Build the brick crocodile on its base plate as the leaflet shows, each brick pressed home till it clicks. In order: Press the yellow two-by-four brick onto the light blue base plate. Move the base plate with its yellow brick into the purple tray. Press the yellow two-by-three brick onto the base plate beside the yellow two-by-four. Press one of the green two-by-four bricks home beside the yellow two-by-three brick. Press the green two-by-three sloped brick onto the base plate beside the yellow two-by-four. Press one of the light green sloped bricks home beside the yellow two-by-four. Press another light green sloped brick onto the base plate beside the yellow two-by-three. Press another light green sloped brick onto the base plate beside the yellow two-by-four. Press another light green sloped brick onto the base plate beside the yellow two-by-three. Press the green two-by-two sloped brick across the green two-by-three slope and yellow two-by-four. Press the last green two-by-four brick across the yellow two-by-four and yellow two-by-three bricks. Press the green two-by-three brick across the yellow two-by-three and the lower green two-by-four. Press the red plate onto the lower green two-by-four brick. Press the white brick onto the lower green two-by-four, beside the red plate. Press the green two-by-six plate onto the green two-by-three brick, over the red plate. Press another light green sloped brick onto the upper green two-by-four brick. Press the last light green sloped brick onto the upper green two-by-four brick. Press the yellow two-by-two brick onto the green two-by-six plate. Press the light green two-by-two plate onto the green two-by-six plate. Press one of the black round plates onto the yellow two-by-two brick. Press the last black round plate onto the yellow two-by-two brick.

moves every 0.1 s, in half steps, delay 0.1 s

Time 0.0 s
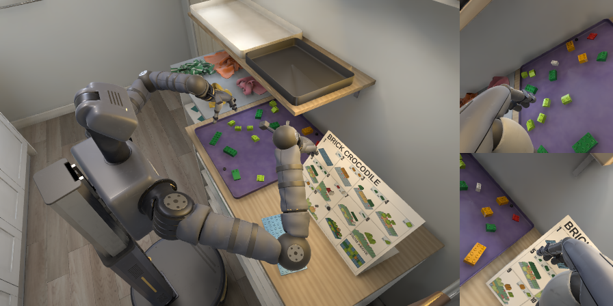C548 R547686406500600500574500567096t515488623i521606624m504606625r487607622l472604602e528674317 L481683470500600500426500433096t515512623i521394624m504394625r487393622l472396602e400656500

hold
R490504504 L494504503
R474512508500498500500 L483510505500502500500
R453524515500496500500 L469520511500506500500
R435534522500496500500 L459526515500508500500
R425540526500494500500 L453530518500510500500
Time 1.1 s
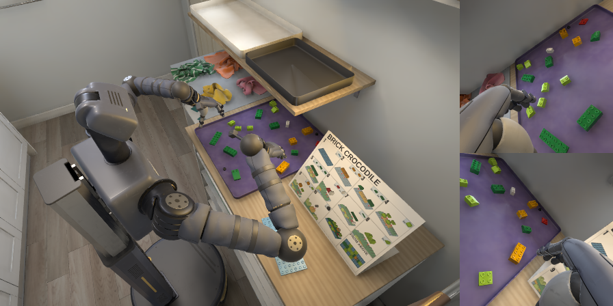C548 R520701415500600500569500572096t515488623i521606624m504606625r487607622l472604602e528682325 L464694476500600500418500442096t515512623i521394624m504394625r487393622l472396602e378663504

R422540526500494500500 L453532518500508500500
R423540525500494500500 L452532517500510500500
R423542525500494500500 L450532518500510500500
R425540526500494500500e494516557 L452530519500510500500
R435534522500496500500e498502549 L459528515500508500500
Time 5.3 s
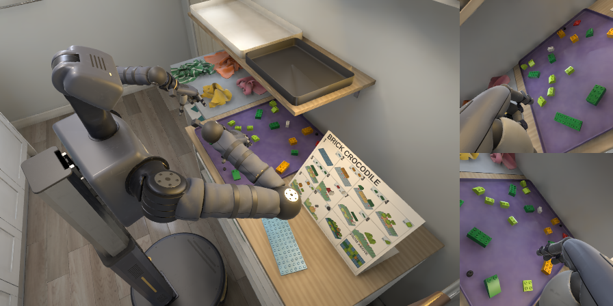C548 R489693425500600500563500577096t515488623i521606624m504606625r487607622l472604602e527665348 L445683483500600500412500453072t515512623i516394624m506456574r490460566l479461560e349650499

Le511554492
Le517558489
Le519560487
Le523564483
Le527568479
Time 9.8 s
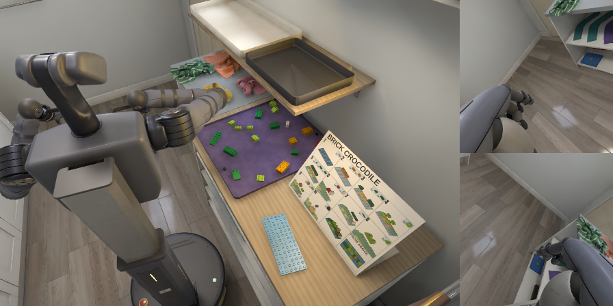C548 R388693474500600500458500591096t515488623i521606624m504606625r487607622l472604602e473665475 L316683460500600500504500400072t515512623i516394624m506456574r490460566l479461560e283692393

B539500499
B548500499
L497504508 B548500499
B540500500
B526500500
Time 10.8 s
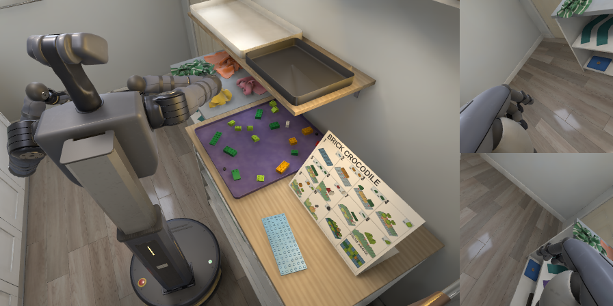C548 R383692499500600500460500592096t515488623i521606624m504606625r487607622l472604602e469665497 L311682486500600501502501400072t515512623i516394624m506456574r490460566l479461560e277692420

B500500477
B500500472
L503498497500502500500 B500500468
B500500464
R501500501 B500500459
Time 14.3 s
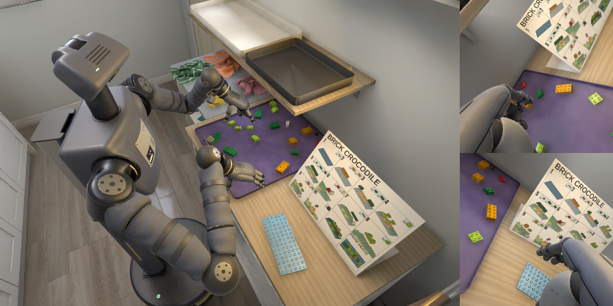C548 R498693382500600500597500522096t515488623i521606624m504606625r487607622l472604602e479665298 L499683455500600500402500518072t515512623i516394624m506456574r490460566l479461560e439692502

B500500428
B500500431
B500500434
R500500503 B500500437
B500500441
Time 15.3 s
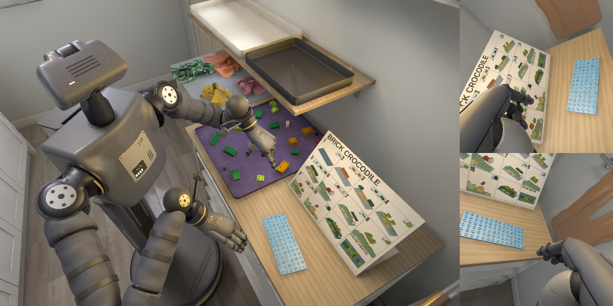C548 R481693336500600500597500476096t515488623i521606624m504606625r487607622l472604602e427665269 L515683400500600500420500560072t515512623i516394624m506456574r490460566l479461560e482692469

B500500465
B500500470
R501500501 B500500475
B500500479
B500500484
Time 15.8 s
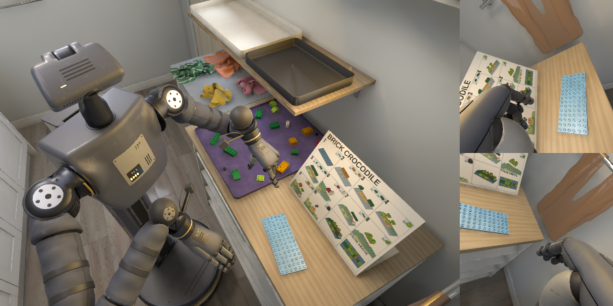C548 R473693325500600500593500464096t515488623i521606624m504606625r487607622l472604602e411665266 L515683385500600500428500570072t515512623i516394624m506456574r490460566l479461560e491692457

R500500503 L500500503 B500500489
B500500494
hold
hold
hold
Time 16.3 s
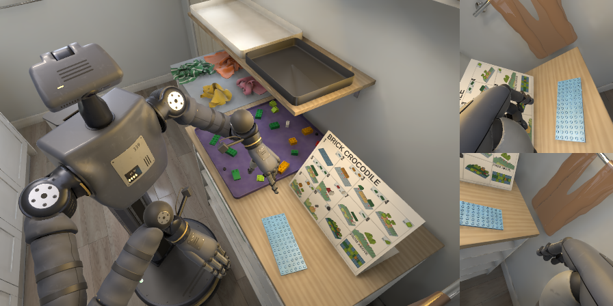C548 R471693322500600500592500460096t515488623i521606624m504606625r487607622l472604602e407665265 L515683380500600500431500573072t515512623i516394624m506456574r490460566l479461560e493692453

L507516516e491494537
L517534534500498500500e478488575
L526550555e457492593
L532560567500498500500t500496501i500504501
L535564572500498500500t500488501i500511501
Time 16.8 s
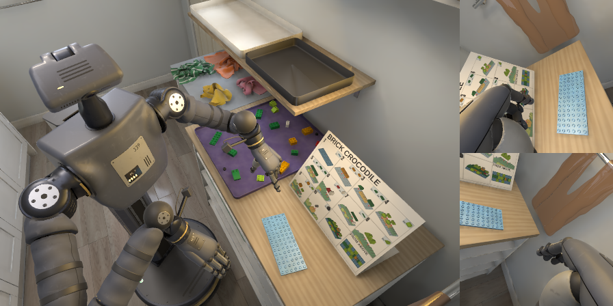C548 R471693322500600500592500460096t515488623i521606624m504606625r487607622l472604602e407665265 L519691389500600500430500572072t515512623i516395624m506456574r490460566l479461560e485691471

L535562572500496500500t500489501i500512501
L536560574t500487500i500514500
L537560575500496500500t500488500i500513500
L537558578t500487500i500506500e437502536
L539554580t500493500i500506500
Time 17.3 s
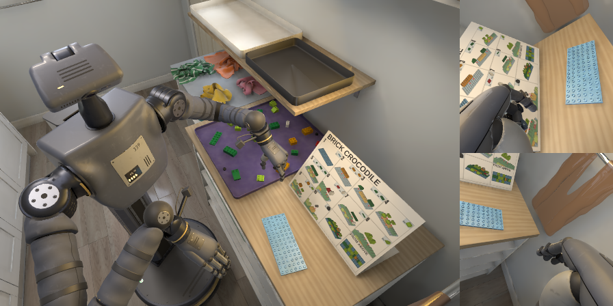C548 R471693322500600500592500460096t515488623i521606624m504606625r487607622l472604602e407665265 L529707409499600500428500570043t515494624i516415625m506456574r490460566l479461560e467690487

L539550580501496499500t499500500i500501500
L539546582t500492500i500512500m500500499r500500499l500500499
L542542585500496500500t500498500i500502500m500500501r500500501
L540536584t501489499i501511499m500500499r500500499
L530530565501498499500t500502500i499496500m500500501r500500501
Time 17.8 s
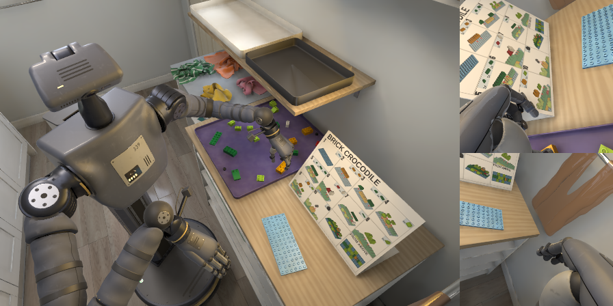C548 R471693322500600500592500460096t515488623i521606624m504606625r487607622l472604602e407665265 L539720431499600500426500568031t515485624i516422625m506457574r490460566l479461559e458688492

L522522543501498499500
L511512520l500500501
Li500498500
hold
hold
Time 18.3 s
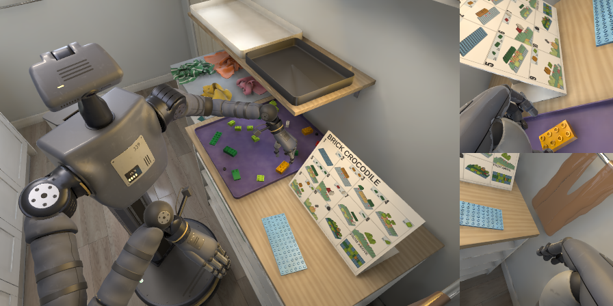C548 R471693322500600500592500460096t515488623i521606624m504606625r487607622l472604602e407665265 L543724439500600500426500567034t515487624i515419625m506456575r490460566l478461560e457688493

hold
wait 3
L494518500
L491538503500502500500
L494546503
L499540501
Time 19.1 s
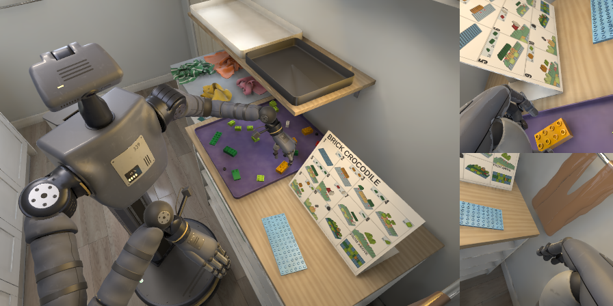C548 R471693322500600500592500460096t515488623i521606624m504606625r487607622l472604602e407665265 L542729440500600500426500568034t515487624i515419625m506456575r490460566l478461560e455690492

L500532500
L500522500
L499512499
hold
hold
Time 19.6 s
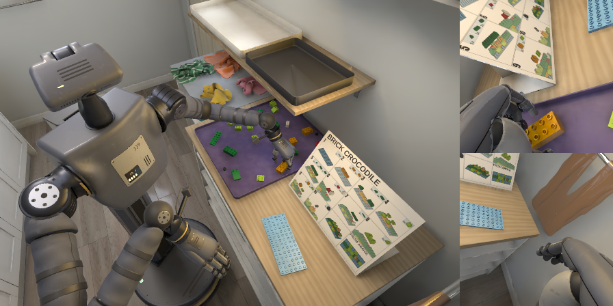C548 R471693322500600500592500460096t515488623i521606624m504606625r487607622l472604602e407665265 L542736439500600500426500568034t515487624i515419625m506456575r490460566l478461560e454691491

hold
L500502500
L500506500
L500510500
L500512500
L500512500
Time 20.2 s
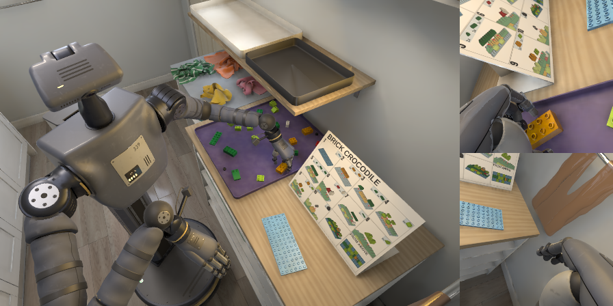C548 R471693322500600500592500460096t515488623i521606624m504606625r487607622l472604602e407665265 L542738440500600500427500568034t515487624i515419625m506456575r490460566l478461560e454692490

L500510500
L500510500
L500512500
L499514501
L500500500
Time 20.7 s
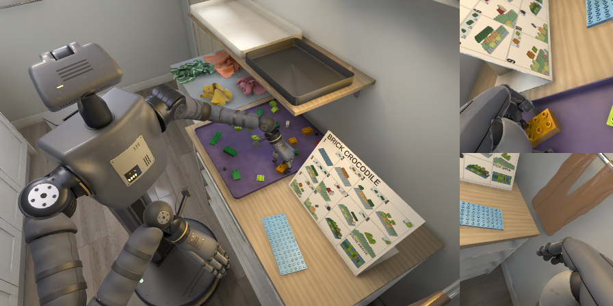C548 R471693322500600500592500460096t515488623i521606624m504606625r487607622l472604602e407665265 L542739439500600500426500568034t515487624i515420625m506456575r490460566l478461560e454692490

Li500499500
hold
hold
L497500500
hold
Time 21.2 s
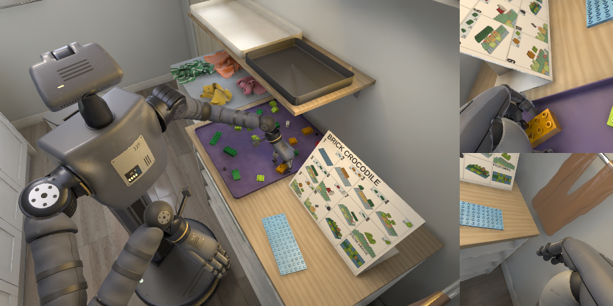C548 R471693322500600500592500460096t515488623i521606624m504606625r487607622l472604602e407665265 L542739439500600500427500568034t515487624i515419625m506456575r490460566l478461560e454692490

L500498500
L499490501
L500486503t500495500i500505500
hold
L500496500t500495500i500505500
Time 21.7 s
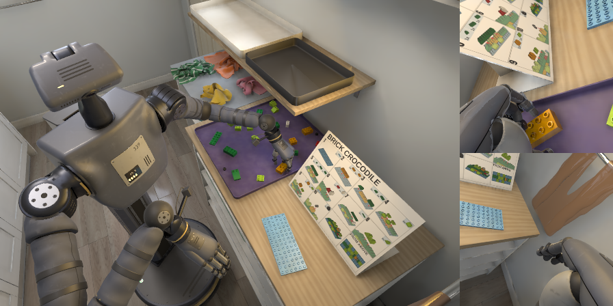C548 R471693322500600500592500460096t515488623i521606624m504606625r487607622l472604602e407665265 L542737440500600500426500568029t515484624i515423625m506456575r490460566l478461560e454692490

Lt500496500i500504500
Lt500496500i500504500
Lt500496500i500504500
Lt500496500i500504500
Lt500496500i500504500
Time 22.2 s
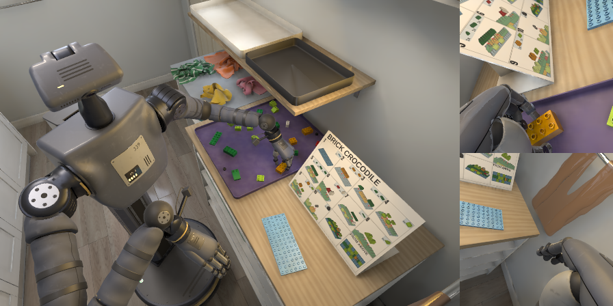C548 R471693322500600500592500460096t515488623i521606624m504606625r487607622l472604602e407665265 L542737440500600500426500568022t515479625i515428625m506456575r490460566l478461560e454692490

Lt500496500i500504500
Lt500495500i500504500
Lt500495500i500504500
Lt500496499i500504499
Lt501481494i502519494m500500497r500500498l501500498
Lt503467487i505532487r500500497
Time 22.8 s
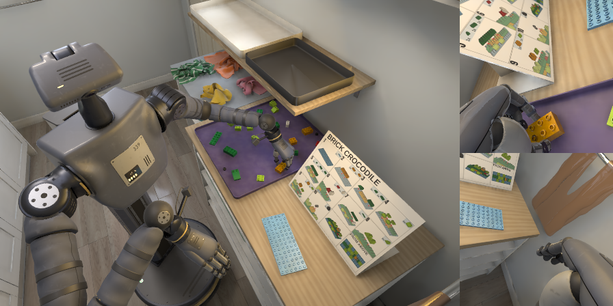C548 R471693322500600500592500460096t515488623i521606624m504606625r487607622l472604602e407665265 L542737440500600500427500568015t515474624i515432625m506456574r490460566l478461560e454692490

Lt504462483i506537483m500500497l501500497
Lm500500497r500500497l501500497
Lt504462483i507538482m500500497r500500497
Lm500500497r500500497l501500498
Lt505463483m500500497r500500497l500500498
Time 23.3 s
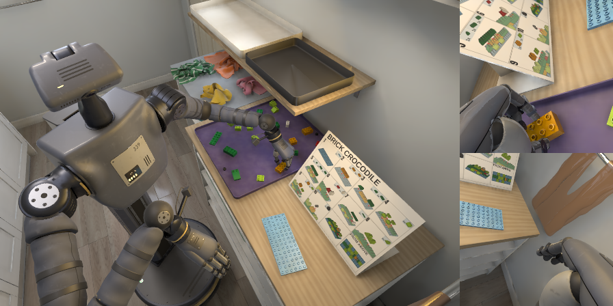C548 R471693322500600500592500460096t515488623i521606624m504606625r487607622l472604602e407665265 L542737440500600500427500568012t515472624i515432625m506456569r490460562l479461556e454692490

hold
Lm500500497r500499497l500500498
hold
Lm500500497r500499498l500499498
hold
L500500503
Lm500499499r500499499l500499499
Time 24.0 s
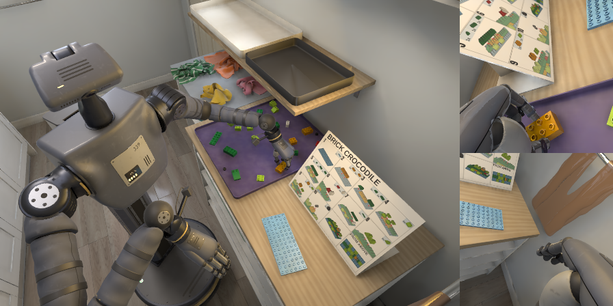C548 R471693322500600500592500460096t515488623i521606624m504606625r487607622l472604602e407665265 L542737440500600500427500568012t515472624i515432625m506456564r490459558l478460552e454692490

hold
hold
L499474499r499499499l500499499
L499450493499498499500
L493444467500488500500
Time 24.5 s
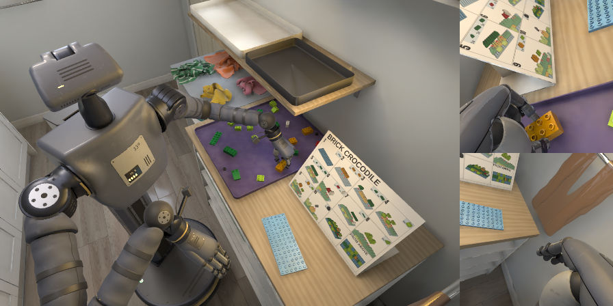C548 R471693322500600500592500460096t515488623i521606624m504606625r487607622l472604602e407665265 L542732440500600500426500567013t515472624i515432625m506455563r490458556l478458551e454690492

L488452436500476500500
L485470411500468500500
L483490397500466500500
L483498391500464500500e525558420
L483500391500464500500e524560404
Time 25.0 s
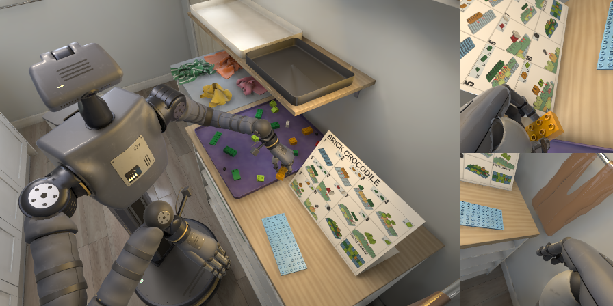C548 R471693322500600500592500460096t515488623i521606624m504606625r487607622l472604602e407665265 L538725417500600500410500544013t515472624i515432625m506455563r490458556l478458551e459700479

L481500392500464500500
L481498392500464500500
L481498392500466500500
L483500394500466500500
L483500394500464500500
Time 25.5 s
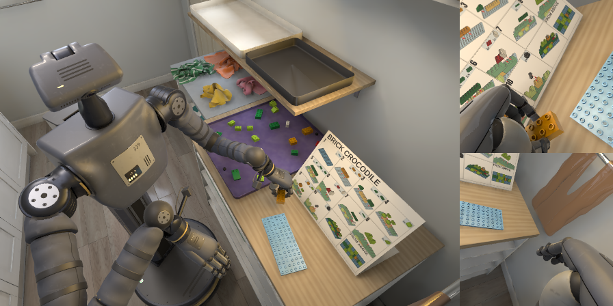C548 R471693322500600500592500460096t515488623i521606624m504606625r487607622l472604602e407665265 L533725388500600500401500513013t515472624i515432625m506455563r490458556l478458551e465711450

L481502392500464500500e511510380
L481512395501466499500e521496401
L484526407501468499500e515492412
L489536438500474500500e498498438
L495540469500482500500
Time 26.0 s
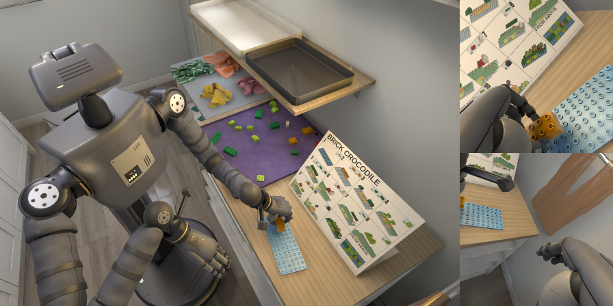C548 R471693322500600500592500460096t515488623i521606624m504606625r487607622l472604602e407664265 L529729364500600500401500484013t515472624i515432625m506455563r490458556l478458551e468712427

L497526491500490500500
L500510500
L500502503t503463483r500499500
hold
L500500500
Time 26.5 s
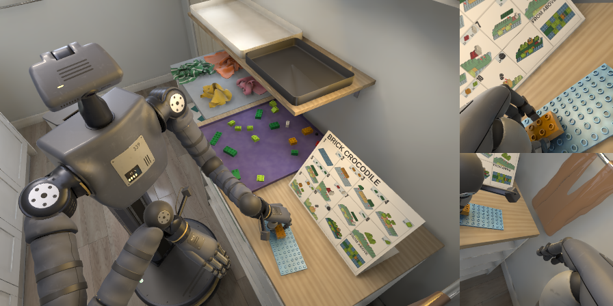C548 R471693322500600500592500460096t515488623i521606624m504606625r487607622l472604602e407665265 L529734361500600500402500478013t515472624i515432625m506455563r490457556l478458551e466712422

L504500493
L509500489
L506506492
L503510497
L500510500
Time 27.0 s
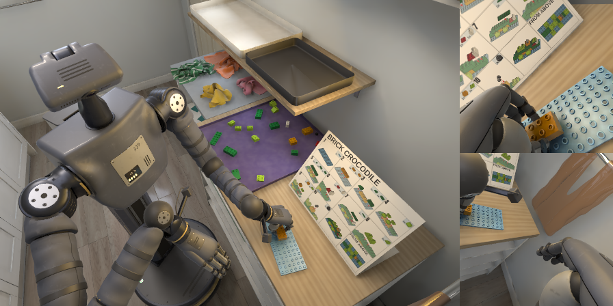C548 R471693322500600500592500460096t515488623i521606624m504606625r487607622l472604602e407665265 L530735360500600500402500478013t514472624i515432625m506455563r490457556l478458551e467712421

L500508500
L500504497
hold
L501502501
L501502507
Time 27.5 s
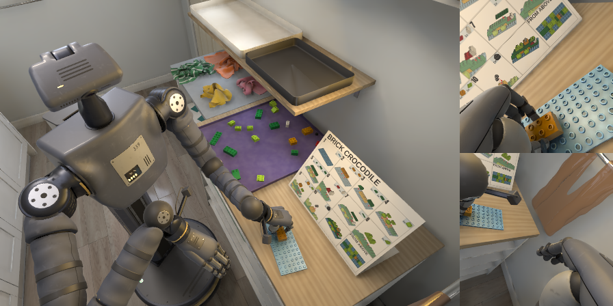C548 R471693322500600500592500460096t515488623i521606624m504606625r487607622l472604602e407665265 L530736360500600500402500478013t514472624i515432625m506455563r490457556l478458551e466712421

L499502504
L494502500
hold
L500504497
L504514499499500501500e507498504
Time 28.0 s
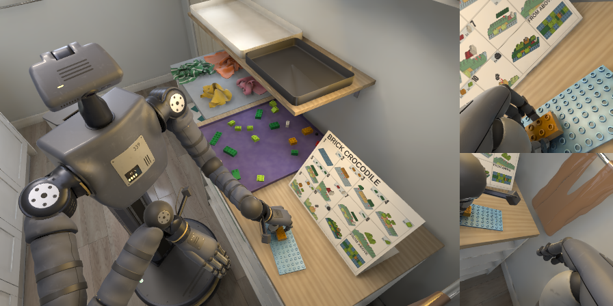C548 R471693322500600500592500460096t515488623i521606624m504606625r487607622l472604602e407665265 L530736360500600500402500478013t514472624i515432625m506455563r490457556l478458551e466712421

L503524500e511498511
L499530499501500496500e510498518
L496532499503500492500t506463483e501502518
L501530501501500501500
L507530501498500513500
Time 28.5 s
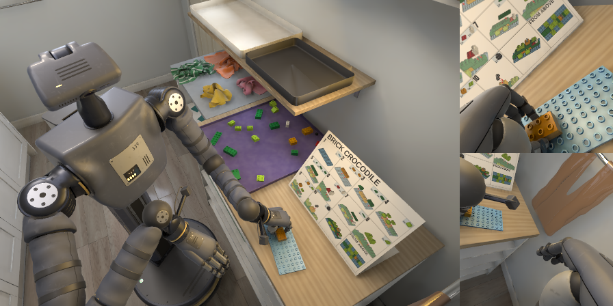C548 R470693323500600500592500460096t515488623i521606624m504606625r487607622l472604602e407664265 L530737360505600500403505477012t514471623i515432625m506455563r490457556l478458551e468711424

L503528500501500507500
L497528500503500494500
L499528501503500497500
L503528503501500507500
L504528501
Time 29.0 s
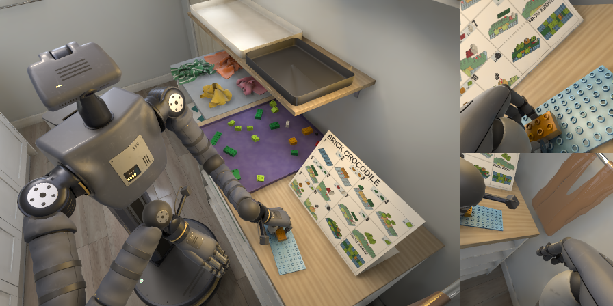C548 R470693323500600500592500460096t515488623i521606624m504606625r487607622l472604602e407665265 L530737360503600499403503477013t513472623i515432625m506455563r490457556l478458551e468711424

hold
L501528501501502504500
hold
hold
L501510501t504471489i505529489
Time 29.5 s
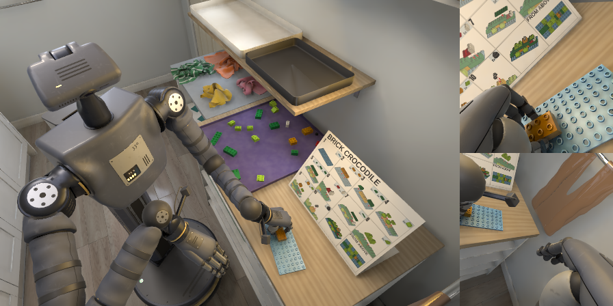C548 R470692323500600500592500460096t515488623i521606624m504606625r487607622l472604602e407665265 L530737360501600499403501478013t513472623i515432625m506455563r490457556l478458551e469711424

L501496501t501490498i501511498
L501494501t500501500i500499500
L501492501500498503500t500502500i500498500
L501474501497498511500t500502500i500497500
L497458503496500518500t500503500i500497500
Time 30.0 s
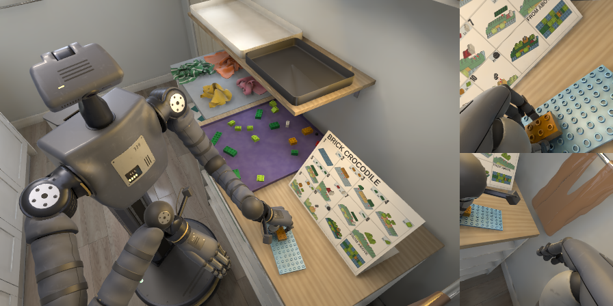C548 R471693322500600500592500460096t515488623i521606624m504606625r487607622l472604602e407665265 L530735360497600499403496477017t514475624i515430625m506455563r490457556l478458551e470711422

L472468511497502514500t500507500i500494500m500501505r500502503l501502504
L448492518t501506500i500497500m500500506r500502506l500501503
L456508515t501504500m500500506r500501504l501502506
L482516507m500500506r500500502
L500526500m500501505r500500502l500500502e497502508
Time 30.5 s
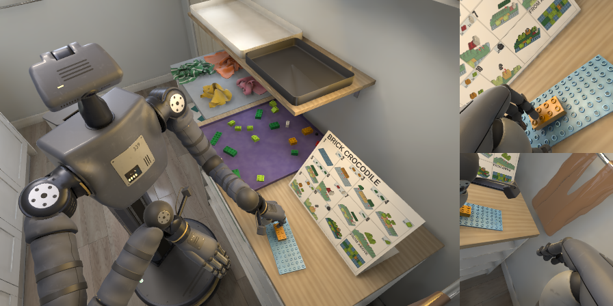C548 R471693323500600500592500460096t515488623i521606624m504606625r487607622l472604602e407665265 L522732363491600498403490478025t514481624i515426625m506456570r490459561l479460556e466712424

L501534499l500500502e496502510
L499544499i501498501m500500502r500500502l501501502e491504508
L497548497r500500502l501501503
L494550497i501495503r500500502
L493546496i501493503r500500502
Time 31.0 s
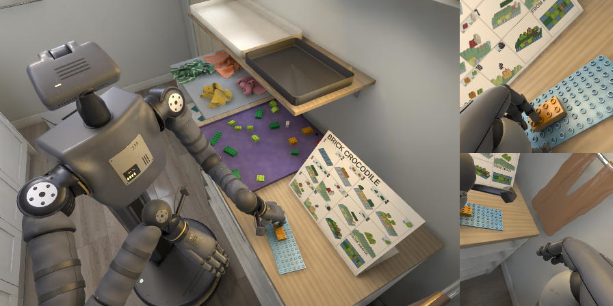C548 R470692323500600499592499460096t515488623i521606624m504606625r487607622l472604602e407664265 L523734363495600497403495477022t514481624i515431623m507457574r490459564l479461559e466712426

L493524496i501491504
L493500496i501490504r500501501
L497488497i501491503
L500482497i501493501
L500484500
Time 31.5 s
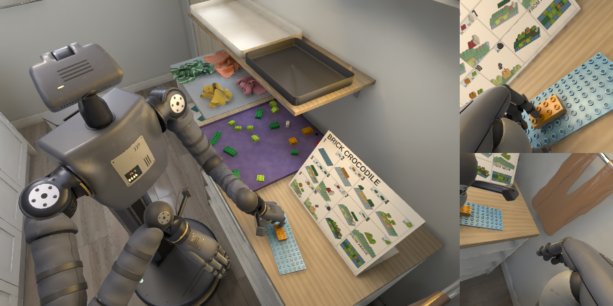C548 R471693322500600500592500460096t515488623i521606624m504606625r487607622l472604602e407665265 L522731362491600498403491478027t514481624i516421627m506456574r490460566l479461560e467712424

Li500503499
Li499505499
Li499505499
L501500499
hold
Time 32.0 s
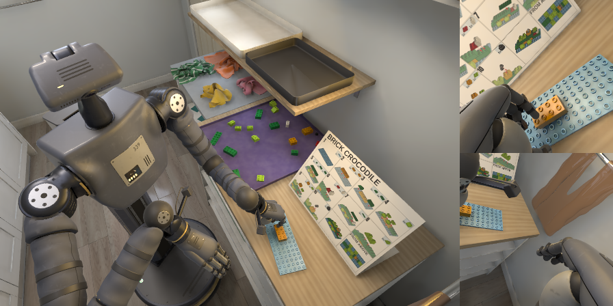C548 R471693322500600500592500460096t515488623i521606624m504606625r487607622l472604602e407664265 L522730362490600498403490478025t514481624i515425626m506456574r490460566l479461560e467712424

L514500494500500494500t501501501i500499500
L541500485503504483500
L545504483504506482500
L524510490
L506516497
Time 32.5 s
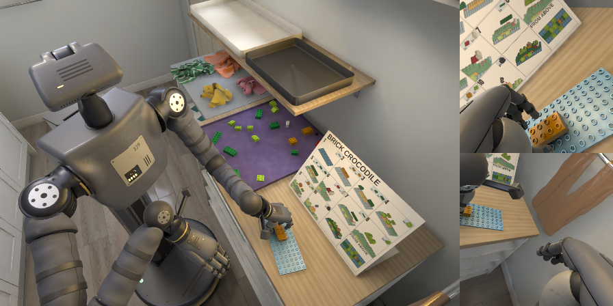C548 R471693322500600500592500460096t515488623i521606624m504606625r487607622l472604602e407664265 L529731360499600500402499480027t515482625i515425626m506456574r490460566l479461560e470711423

L500522500499500499500
L499524501t500494500i500507500
L499520501
L500512500t500494500i500507500
L500506500t500495500i500500499
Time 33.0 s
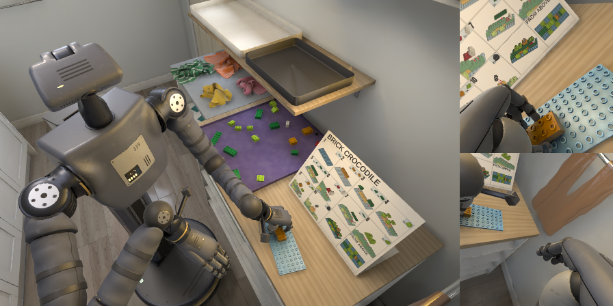C548 R471693322500600500592500460096t515488623i521606624m504606625r487607622l472604602e407665265 L530736360500600500402500480019t515478625i515430626m506456574r490460566l479461560e469711424

Lt500495500
Lt500499499i500503499
Lt501485496i502519496m500500498r500500499l500500499
Lt503471489i505533489m500500497r500500497l500500497
Lt504461482i507539482m500500497l501500497
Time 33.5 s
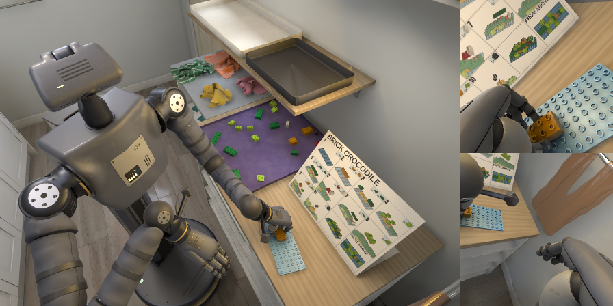C548 R471693322500600500592500460096t515488623i521606624m504606625r487607622l472604602e407665265 L530737360500600500402500481014t515474624i515434625m507456572r490460565l479461559e469711424

Lt504460482i507537482m500500497r500500497
L500498500m500500497r500500497l501499497
L500496500i507538482m500500497
L500484500m500500497r500500497e511496500
L500468500m500500497r500499497l500500498
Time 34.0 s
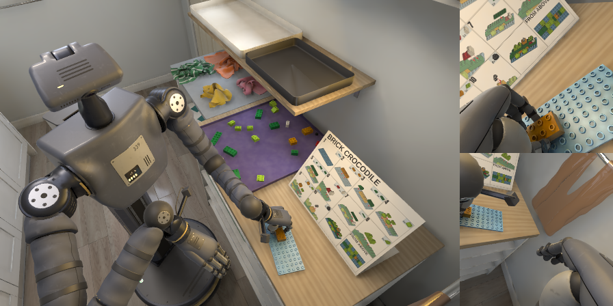C548 R471693322500600500592500460096t515488623i521606624m504606625r487607622l472604602e407665265 L530735360500600500402500480013t515473624i516433625m507456568r490460560l479460555e469711424

L500452511
L500438528500504500500t505462483m500500497r500499498l500500498
L502446554500506500500
L505472579500508500500
L506492592500508500500i507539481m500499498r500499499l500499499
